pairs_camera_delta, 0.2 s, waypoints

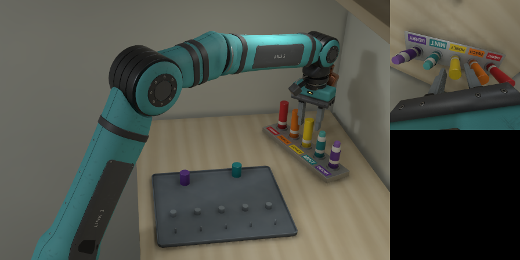R 328 -20 1460, 0 86 51, -80 -31 52, 42. Camera 823, 0 -86 -51

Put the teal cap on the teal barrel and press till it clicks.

position x=+0 y=-2 z=-2 rotation rx=+0.0 ry=+0.0 rz=-0.2
